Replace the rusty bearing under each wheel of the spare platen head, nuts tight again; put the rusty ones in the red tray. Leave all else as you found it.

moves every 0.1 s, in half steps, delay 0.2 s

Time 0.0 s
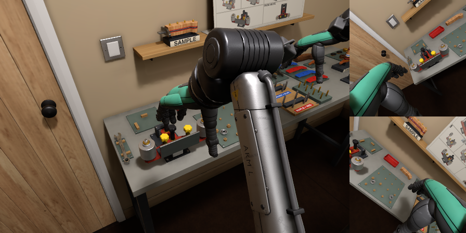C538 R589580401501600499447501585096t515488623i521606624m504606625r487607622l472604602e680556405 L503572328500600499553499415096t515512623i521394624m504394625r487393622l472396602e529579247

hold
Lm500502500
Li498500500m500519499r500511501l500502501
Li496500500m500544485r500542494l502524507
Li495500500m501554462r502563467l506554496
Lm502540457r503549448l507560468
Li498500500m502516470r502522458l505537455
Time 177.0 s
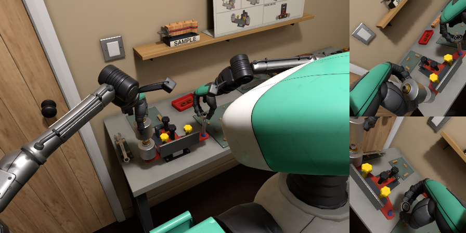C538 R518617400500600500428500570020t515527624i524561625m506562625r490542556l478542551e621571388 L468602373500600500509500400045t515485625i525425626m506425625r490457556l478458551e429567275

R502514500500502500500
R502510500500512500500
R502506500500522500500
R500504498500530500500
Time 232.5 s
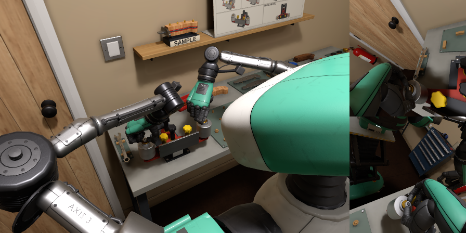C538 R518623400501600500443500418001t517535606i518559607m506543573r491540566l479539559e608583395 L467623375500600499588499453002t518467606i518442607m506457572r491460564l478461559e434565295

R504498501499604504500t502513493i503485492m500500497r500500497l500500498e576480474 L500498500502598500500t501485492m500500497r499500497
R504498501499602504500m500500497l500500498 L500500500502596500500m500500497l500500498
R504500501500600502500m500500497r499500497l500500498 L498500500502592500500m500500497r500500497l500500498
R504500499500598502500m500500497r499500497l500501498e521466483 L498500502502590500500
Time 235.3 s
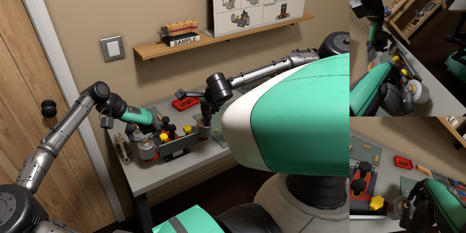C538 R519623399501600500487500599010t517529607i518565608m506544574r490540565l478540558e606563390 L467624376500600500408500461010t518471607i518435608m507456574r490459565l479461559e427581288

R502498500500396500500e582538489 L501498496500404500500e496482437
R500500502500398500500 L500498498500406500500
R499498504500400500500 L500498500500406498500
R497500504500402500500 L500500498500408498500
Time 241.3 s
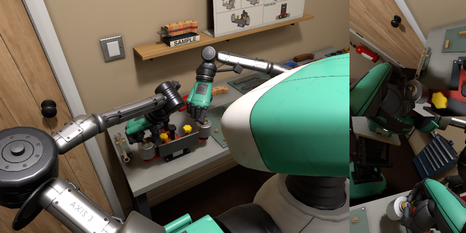C538 R517623399500600500462500408003t518534605i519558608m507544573r490540565l479539559e599585396 L467623375500600500595500467002t518467606i519442608m507456574r490460566l479461559e439561301

R506500503500606502500t501514493i503485491m500500497r500500497e592482478 L500500500502564500500t502485492i503515491m500500497r500500497e473518444
R506500501500606502500m500500497r500500497l501501498 L500500500502564500500m500500497r500500497l501500498
R506500501500606502500m500500497r500500497l500500498 L502500500500564500500m500500497r500500497l500500498
R506500499500602502500m500500497r500500497l500500498 L500500500500562500500m500500497r500500497l500500498
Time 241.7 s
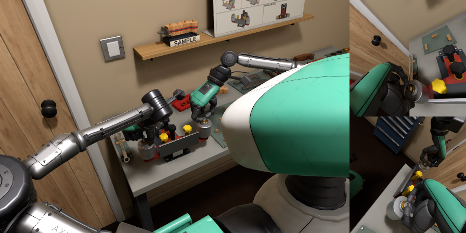C538 R518623400501600500410501457002t518534606i519558608m507544569r490540561l479540555e615583393 L467623375500600500570500429001t518466606i520443608m507456570r490460562l479461556e433564291

R504500497500598502500 L500500500500560500500e484522453
R504500497500598502500m500500497r500501498l500501498 L500500500502560500500m500500497r499499497l500499498
R504500497500600502500e484464498 L500500500502560500500
R505502495500602500500 L500500500500562500500
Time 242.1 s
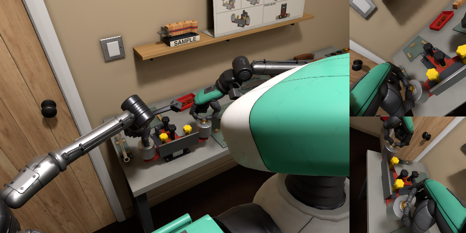C538 R518623400501600499404501529002t517535606i519558608m507544566r490540558l479540553e625578389 L467623375500600499532499405002t518466606i518443608m507456566r491460559l479461554e429569280

R503502494500604500500m500501498r499501499l500501499 L500500500500564500500m500499498r500499499l500499499
R503500494502606500500e418460513 L500500500500564500500
R503500494502604500500t502512494i502485491m500501499 L500500500502564500500t502486493i503514492
R501500496502576500500t501506497i501493496m500500501 L500500500502546500500t500494497i501507497
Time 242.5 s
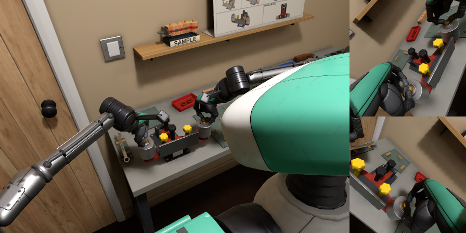C538 R519623400500600499459501591002t518535606i519558608m507545563r490542557l478542551e614569390 L467623376500600499480499402002t518466606i518443608m507455563r490459557l478459552e427575275

R501500496500536500500t499500500i499500500m500499501r501500501l500499500 L500500498500522500500t500501500i501500500m500501501r500501500l500501501
Rt500499500i500501500 Li500499500
Rt500498500i500502500 Lt500502500i500498500
Rt500497500i500502500 Lt500503500i499498499
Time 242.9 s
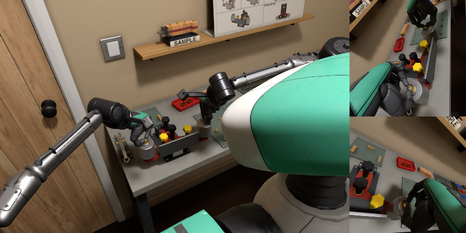C538 R519623399500600500493500600003t517534606i519559609m507544563r491542557l478541551e605566391 L467623376500600500459500409003t518467606i519442609m507456564r490459557l478460552e426577275

Rt500495501i500504500 Lt500505500i500496499
Ri499506499m500499505r500498503l500500501 Lt500503500i499494499m500500505r500501502l501501502
Ri499504499m500500506r500497504l501498505 Lm500500506r500499505l501502503
Ri499501500m500500506r499499506l501499504 Li500498500m500500506r500500505l501501505
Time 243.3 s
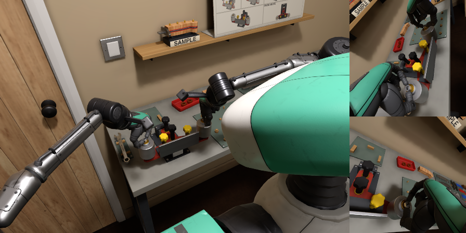C538 R519623399500600500493500600009t517530606i519564608m507544565r491541558l478541551e604566391 L467623375500600499459500409009t518471606i518437607m507456565r490460557l478460553e426577275

R500500502500466500500m500500506e531504496 L500500500500482500500m500500505r500501504
R498500502500420498500r500500502l501499503 L500500500500458500500m500500504r500501503l500500503
R502500500500392500500r500500502e597534487 L502498498500444500500
R502500502500386500500m500500501l500499503 L502498498500442500500r500500502l500500502e505482505
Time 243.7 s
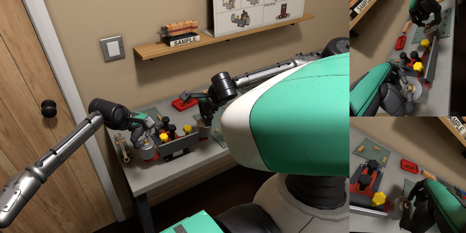C538 R519623399501600499466501594011t517529607i518565608m507543573r490540564l479540556e611568391 L467623375500600500473500404010t518471606i518435607m507457573r490461563l479461558e426576275

R500496502502390500500 L500498500500444500500m500500501
R497496504500398502500r500501501 L498498500500448500500r500499501
R498500502500402502500l500500501 L500500498500450500500r500499501
R496498501500402502500 L500500498500450500500e512472528
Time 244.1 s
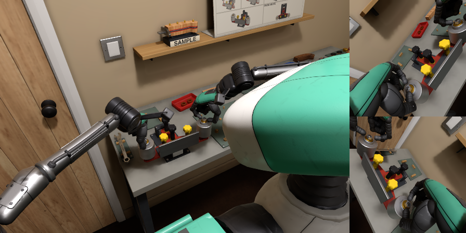C538 R519623399502600500409502541011t517529607i518565608m507543574r490540565l479539559e625576388 L467623375500600500514500401010t518471606i518435607m507457574r490460565l479461560e427572276

R498498502500402500500t500502500i500498500e475550519 L502500498500448500500t500499500i500501500
R498498502498396500500t500505500i500495500 L500498498498446500500t500495500i500505500
R498502500498392500500i500495500 L502500500498444500500
R496498499500422502500i501494500 L500500500500462500500i500505500
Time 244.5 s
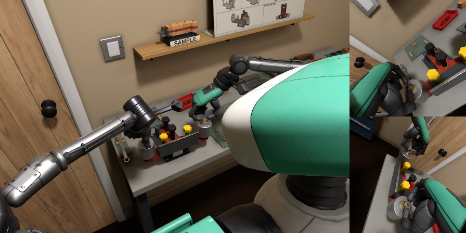C538 R518623400502600500405502469008t517531607i518563608m507543574r490540566l479539559e620585392 L467623375500600500550500413008t518470606i518436608m507457574r490460566l479461560e430567283

Rt500502500i501494500 L500500500i501505500
R500498498500496500500i500499500 L500498498500500500500t500502500i501505500
R502500498500508500500t500499499i500497498 L500498498500506500500t499503500i500502500
R502502500500542500500t501505496i501492495m500500498r500500498l500501498 L500500500500528500500t500497498i501504497m500500499r500500499l500500499
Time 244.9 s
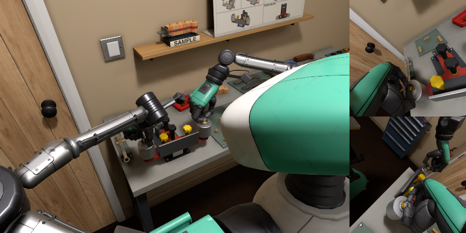C538 R518623399500600500421500439003t517534607i518558609m507543574r490540566l479539559e613587394 L467623375500600500564500423003t518467606i519442608m507457574r490460566l479461560e431565287

R504500503500584500500t502511493i503487492m500500497r500500497l501500497 L502500500500556500500t501490495i502509494m500500497r500500497l501500497
R506498501500604500500t502513493i503485491m500500497l501501497 L502500498500568500500t502485493i503513492
R506498499500604502500t501514493i503484491m500500497r500500497l501501497 L502498500502568500500i502513492m500500497r500500497l501499497e487524458
R504498497500602502500m500500497r500500497 L502498500502566500500t501485493i503515492m500500497r500500497l501500497
